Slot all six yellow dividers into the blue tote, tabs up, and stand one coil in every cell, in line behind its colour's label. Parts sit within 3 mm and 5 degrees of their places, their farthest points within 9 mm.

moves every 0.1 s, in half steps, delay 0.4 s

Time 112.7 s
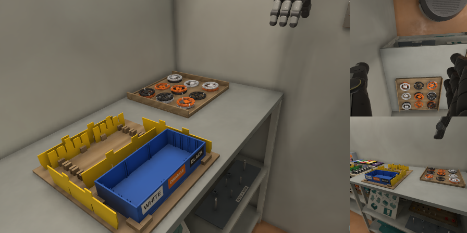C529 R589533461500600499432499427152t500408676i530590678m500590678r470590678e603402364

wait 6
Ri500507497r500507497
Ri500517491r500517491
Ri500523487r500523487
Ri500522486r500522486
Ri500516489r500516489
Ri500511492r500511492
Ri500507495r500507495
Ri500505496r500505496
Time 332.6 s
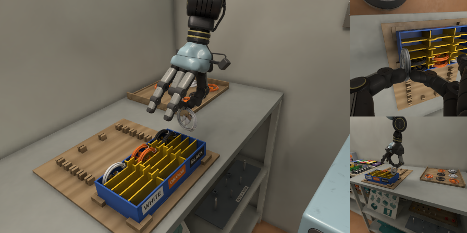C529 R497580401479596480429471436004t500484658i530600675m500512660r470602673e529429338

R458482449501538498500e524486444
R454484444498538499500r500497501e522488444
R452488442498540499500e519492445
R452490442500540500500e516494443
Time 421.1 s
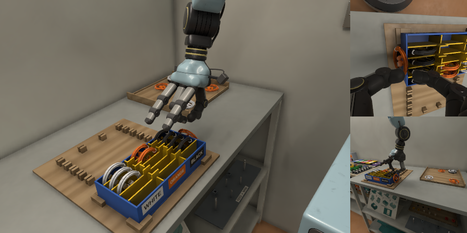C529 R498593403483596476441471424013t500481658i530625657m500517660r470625657e543430365

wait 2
R498506499504500498500
R498514499509500494500
R498524496511500491500
R499528497512500489500
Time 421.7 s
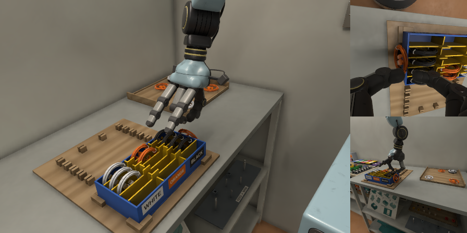C529 R498593403484596478443473422013t500481658i530625657m500517660r470625657e544429364

R501526498509500494500
R501522498
R500516500
R500510500
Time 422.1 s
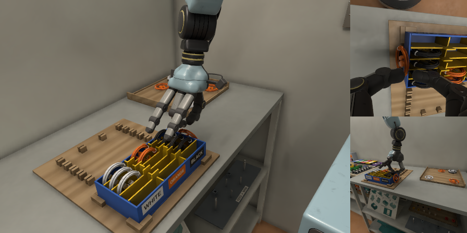C529 R498597403489598485442481421013t500481658i530625657m500517660r470625657e539431362

hold
hold
hold
hold
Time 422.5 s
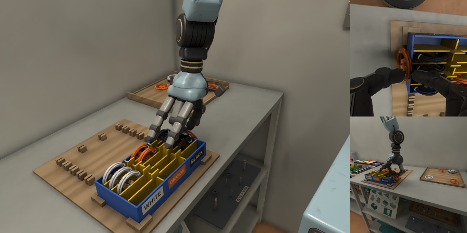C529 R497600403490599487442483420013t500481658i530625657m500517660r470625657e537432363

Rt500502500m500499500
R500500500t500505500m500495500
hold
Rt500504500m500495500
Rt500504500m500495500
Rt500501499i500498501m500496498r500499501
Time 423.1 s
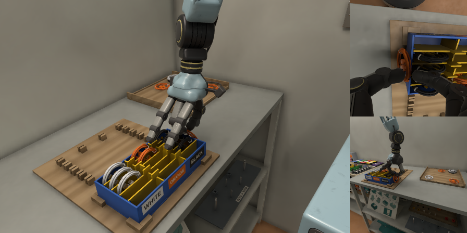C529 R498600402490599487442483420012t500482658i530625657m500516660r470625657e537432363

Rt500503497i500493506m500492495r500494505
Rt500505495i500493506m500488492r500493506
Rt500506496i500492506r500492506
R503494502t500507496i500492506m500488493r500492506
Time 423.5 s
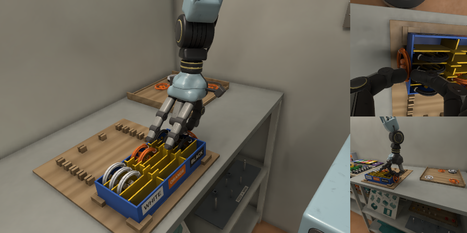C529 R497600402490599487442483420005t500485659i530624657m500513661r470625657e537432363

R505484506501500498500i500492506r500492506
R506464509i500492505r500492505
R507446507i500492505r500492505
R505432503500506500500i500492505m500489494r500492505
